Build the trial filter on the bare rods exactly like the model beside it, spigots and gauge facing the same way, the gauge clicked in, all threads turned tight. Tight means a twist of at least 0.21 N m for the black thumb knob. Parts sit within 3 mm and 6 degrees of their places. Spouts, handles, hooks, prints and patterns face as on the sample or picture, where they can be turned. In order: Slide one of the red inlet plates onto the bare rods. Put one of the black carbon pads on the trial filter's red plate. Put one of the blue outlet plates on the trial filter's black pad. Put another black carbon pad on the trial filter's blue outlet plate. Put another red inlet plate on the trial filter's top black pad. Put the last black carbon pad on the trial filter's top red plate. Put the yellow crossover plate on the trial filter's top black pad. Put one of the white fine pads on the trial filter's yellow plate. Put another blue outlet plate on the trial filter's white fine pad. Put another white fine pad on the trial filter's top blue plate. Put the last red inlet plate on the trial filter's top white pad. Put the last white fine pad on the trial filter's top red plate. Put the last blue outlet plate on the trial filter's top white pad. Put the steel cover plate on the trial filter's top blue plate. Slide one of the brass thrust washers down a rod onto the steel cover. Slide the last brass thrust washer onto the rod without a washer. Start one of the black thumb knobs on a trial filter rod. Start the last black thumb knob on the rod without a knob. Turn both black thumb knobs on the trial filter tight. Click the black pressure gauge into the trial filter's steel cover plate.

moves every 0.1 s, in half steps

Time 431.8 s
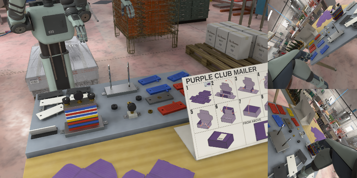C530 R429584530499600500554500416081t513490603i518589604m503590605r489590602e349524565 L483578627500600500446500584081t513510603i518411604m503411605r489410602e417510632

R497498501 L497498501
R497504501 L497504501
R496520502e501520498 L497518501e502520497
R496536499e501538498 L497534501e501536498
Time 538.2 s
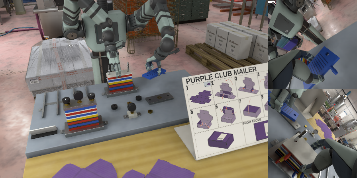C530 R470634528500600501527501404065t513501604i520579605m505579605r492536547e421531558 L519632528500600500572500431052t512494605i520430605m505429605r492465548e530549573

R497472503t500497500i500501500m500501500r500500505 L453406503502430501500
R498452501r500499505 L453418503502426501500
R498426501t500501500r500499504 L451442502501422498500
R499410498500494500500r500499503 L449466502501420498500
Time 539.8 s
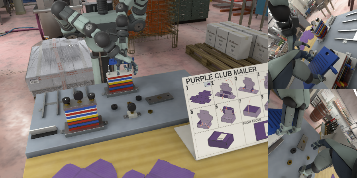C530 R485623496500600501600500509068t513499604i520580605m505580605r492534555e408550535 L476616529502600501496499600052t513494605i520430605m505429605r492464547e509522596

R503596497500494500500 L476500505500460500500
R504596499500496500500 L484498504500474500500
R503584497498496499500 L493498502499488502500
R502570499e509552482
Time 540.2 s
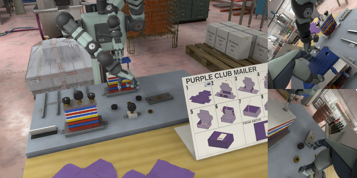C530 R485644495500600501599500513068t513499604i520580605m505580605r492534555e412562530 L472616529501600501475499597052t513494605i520430605m505429605r492464547e498522595

R502546501500498500500
R499528502 Lt500482498i499509499m500508499r500499499
R499512502
hold
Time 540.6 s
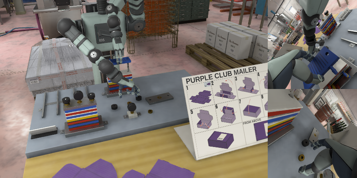C530 R485651494500600501599500514068t513499604i520580605m505580605r492534555e413568528 L472616529501600501475499597052t512494605i520430605m506429605r492464547e499522595

hold
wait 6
R501500504
hold
R501498502
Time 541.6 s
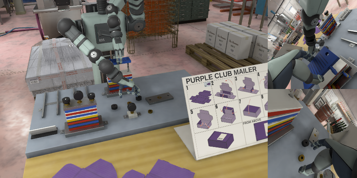C530 R486651495500600501599500514068t513499604i520580605m505580605r492534555e413568528 L472616529501600501475499597052t512494604i520430605m506429605r492464546e499522595

hold
hold
L502500501500498500500t502482499i499509500
L502504501502498501500
L502506501
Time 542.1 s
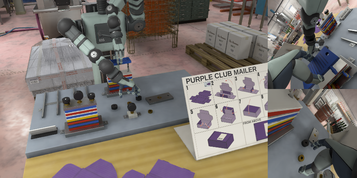C530 R486651495500600501599500514068t513499604i520580605m505580605r492534555e413568528 L473617529501600502474498596052t512494605i520429605m506429605r492464546e499522594

L502506501
L499506502
L499506504
L499506504
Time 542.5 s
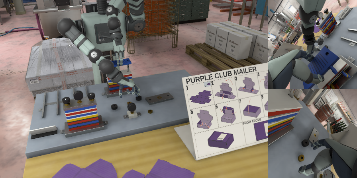C530 R486651495500600501599500514068t513499604i520580605m505580605r492534555e413568528 L473618529501600502474498596052t512494605i520429605m506429605r492464546e498523593

L499506502
hold
L501500502
hold
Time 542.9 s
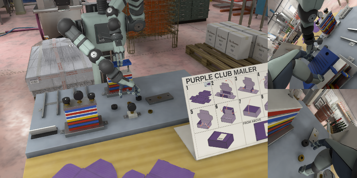C530 R486651494500600501599500514068t513499604i520580605m505580605r492534555e413568528 L473619529501600502474498596052t512494605i520429605m506429605r492464546e498523593

hold
L498508501
L498518501
L499522502
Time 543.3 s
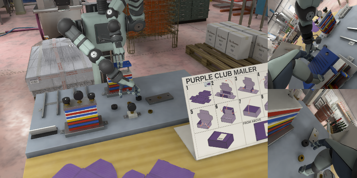C530 R486651494500600501599500514068t513499604i520580605m505580605r492534555e413568528 L473622529501600502474498596052t512494605i520429605m506429605r492464546e497524591

L499524504
L499526504
L499526502
L499528502
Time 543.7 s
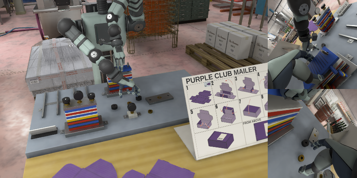C530 R486651495500600501599500514068t513499604i520580605m505580605r492534555e413568528 L473628529501600502474498597052t512494605i520429605m505429605r492464546e496526587

L499526502
L499516502
L499506502
hold
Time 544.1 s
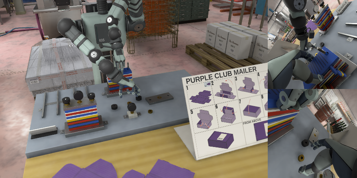C530 R486651495500600501599500514068t513499604i520580605m505580605r492534555e413568528 L473632529501600502474498596052t512494605i520429605m505429605r492464546e494528585

hold
L499500502t501487499i499507499m500506499
Lt500495500i500502500m500502500
Lt500501500i500499500m500499500
hold
Li500499500m500499500
Lt500501500i500499500m500499500
Lt500503500i500497500m500497500
Lt500507500i500493500m500493500r500501503
Li500493500m500493500r500502505
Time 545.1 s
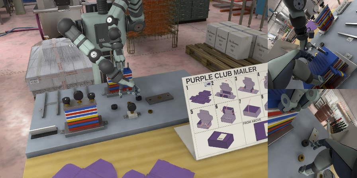C530 R486651495500600501599500514068t513499604i520580605m505580605r492534555e413568528 L472632529501600502474498597062t512499605i520425605m506425605r492464547e494528584

Lt501503500r500502506
Lr500501505
Lr500501504
hold
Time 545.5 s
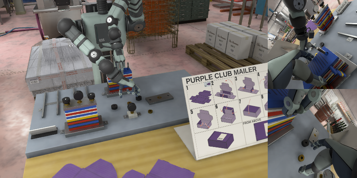C530 R486651495500600501599500514068t513499604i520580605m505580605r492534555e413568528 L472632529501600502474498597070t513502605i520420605m506420605r492466554e494529584

Lr500500502
L501496502
L501494502
L499490504
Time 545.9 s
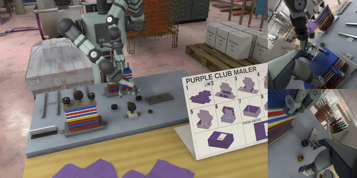C530 R486651494500600501599500514068t513499604i520580605m505580605r492534555e413568528 L473631529501600502474498597070t513502605i520420605m506420605r492466555e495528585

L499472504
L501448502
L506420500
L516408496e546474543
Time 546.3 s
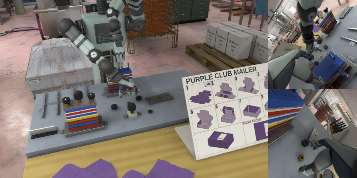C530 R486651495500600501599500514068t513499604i520580605m505580605r492534555e413568528 L473618529501600502474498597070t513502605i520420605m506420605r492466556e498524592

L552432480500498500500e570492518
L591466460500496500500e576508497
L611490447500496500500
L614498446498496499500
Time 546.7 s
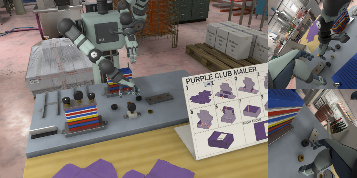C530 R486651494500600501599500514068t513499604i520580605m505580605r492534555e413568528 L493611519500600502471498596070t513502605i520420605m506420605r492466556e513524594

L613498450498494499500
L610502453
L601522454498496499500
L589546459
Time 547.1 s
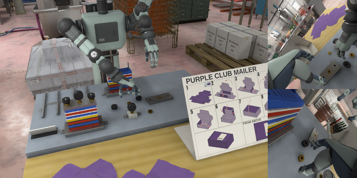C530 R486651495500600501599500514068t513499604i520580605m505580605r492534555e413568528 L516614508500600501468499595070t513502605i520420605m506420605r492466556e525529591

L558574473e521542456
L529594486499498498500e511546449
R497498503 L514602494
L509598496
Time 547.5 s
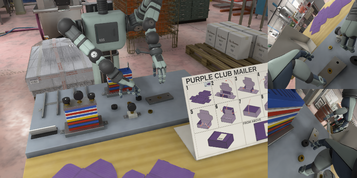C530 R486651495500600501599500514068t513499604i520580605m505580605r492534555e413568528 L523635504501600501467499595070t513502605i520420605m506420605r492466556e530539581

L509588498
L507572498
L504548499
L502530501
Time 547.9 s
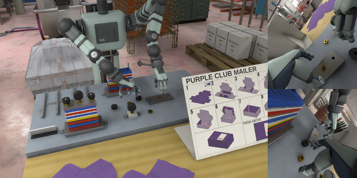C530 R486651495499600501599500514068t513499604i520580605m505580605r492534555e413568528 L525649504501600501467499595070t513502605i520420605m506420605r492466556e531549574

L499514502
hold
hold
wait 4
L498512499
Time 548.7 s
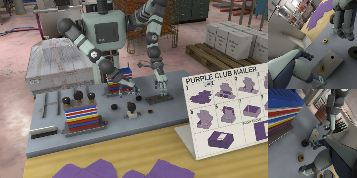C530 R486651495500600501599500514068t513499604i520580605m505580605r492534555e413568528 L525651504501600501467499595070t513502605i520420605m506420605r492466556e531550573

L498528499
L498536501
L499536502
L499528502
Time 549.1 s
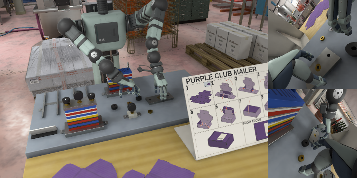C530 R486651495500600501599500514068t513499604i520580605m505580605r492534555e413568528 L525658503501600501467499595070t513502605i520420605m506420605r492466556e531555570

L499516502
L499508502
L499504502
hold
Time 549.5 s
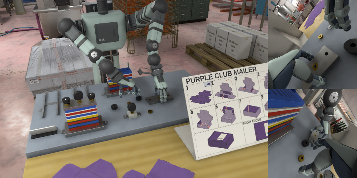C530 R486651495500600501599500514068t513499604i520580605m505580605r492534555e413568528 L525661503500600501467499595070t513502605i520420605m506420605r492466556e531557568

hold
hold
Lt500497500i500503500m500504500
Lt500496500i500505500m500505500
Lt500496500m500505500
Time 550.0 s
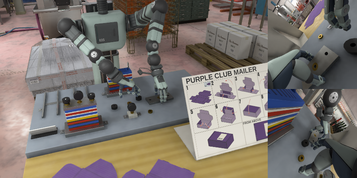C530 R486651495500600501599500514068t513499604i520580605m505580605r492534555e413568528 L525661503500600501467499595063t513499605i520423605m506424605r492466556e531557568

Lt500496500i500505500m500505500
Lt500496500i500505500m500505500
Lt500496500i500505500m500505500
Lt500499500i500499500m499500500
Lt500485500i499507500m500507499r500500499
Lt501468495i499515499m500515497r500500497
Lt503457489i499523497m500522495
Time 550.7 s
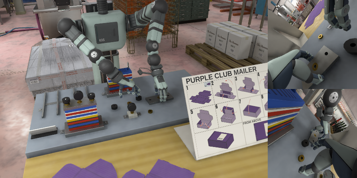C530 R486651495500600501599500514068t513499604i520580605m505580605r492534555e413568528 L525661503500600501467499595054t513494605i520427605m505427605r492466554e531557568

hold
Lt503458488i498524496m499523494r500500498
Lr500500498
Lt503458487r500500498
hold
Lr500500498
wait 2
Lr500499498
hold
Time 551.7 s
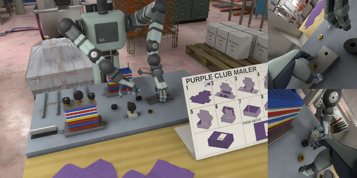C530 R486651495500600501599500514068t513499604i520580605m505580605r492534555e413568528 L525661503500600501467499595053t513494605i520428605m505428605r492466549e531557568

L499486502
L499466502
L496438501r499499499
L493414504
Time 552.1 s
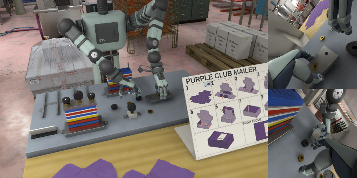C530 R486652494499600501599501514068t513499604i520580605m505580605r492534555e413568528 L525656503501600501467499595053t513494605i520428605m505428605r492465547e531553571

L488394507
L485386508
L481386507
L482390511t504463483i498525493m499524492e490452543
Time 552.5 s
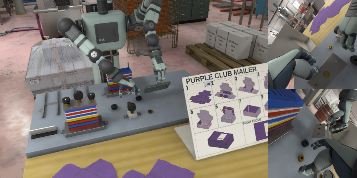C530 R486651495500600501599500514068t513499604i520580605m505580605r492534555e413568528 L522632504501600500467500595000t515460597i518448603m505447601r491464547e528538581

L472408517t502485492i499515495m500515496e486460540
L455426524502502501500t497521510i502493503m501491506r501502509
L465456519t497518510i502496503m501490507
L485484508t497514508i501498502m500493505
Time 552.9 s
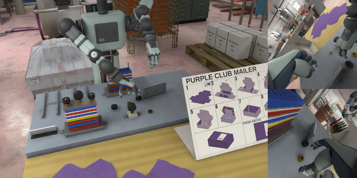C530 R486651495500600501599500514068t513499604i520580605m505580605r492534555e413568528 L515616508501600501468500595006t513466602i519446604m506448604r492466553e525530589

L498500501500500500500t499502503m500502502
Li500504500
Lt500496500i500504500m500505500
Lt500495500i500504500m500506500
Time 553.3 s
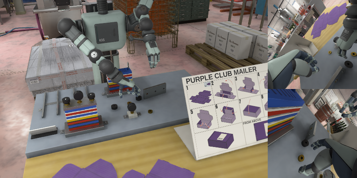C530 R486651495499600501599500514068t513499604i520580605m505580605r492534555e413568528 L515616508501600501468499595006t512468604i520449605m506450606r492466556e525530589

Li500504500m500506500
Lt500496500i500504500m500505500
L501506502t500505500i500499500m500496500
L504526507502496501500t500509500i500494500m500492500
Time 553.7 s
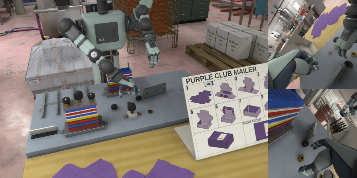C530 R486651495500600501599500514068t513499604i520580605m505580605r492534555e413568528 L515617508501600501468499595000t513465605i520453605m506455606r492466556e525530589

L509550513504492501500t500512500i500491500m500489500
L512570516505490504500
L513578518507488504500
L513576518508488502500
